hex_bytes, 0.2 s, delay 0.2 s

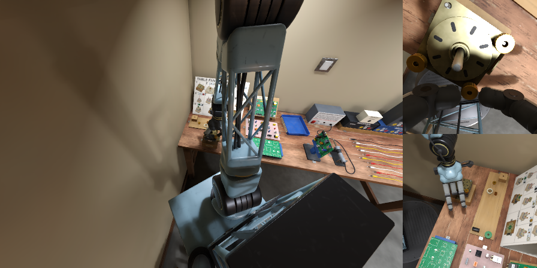R 95 715 525, 0 100 0, 95 0 30, 18, tips 0 -22 158, 30 109 169, 0 20 161, -30 113 167. Base. Camera 835, 0 80 60, 100 0 0

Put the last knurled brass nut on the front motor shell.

801801727800800800DEE80080080080080E7EA8008008008008067F1800800800
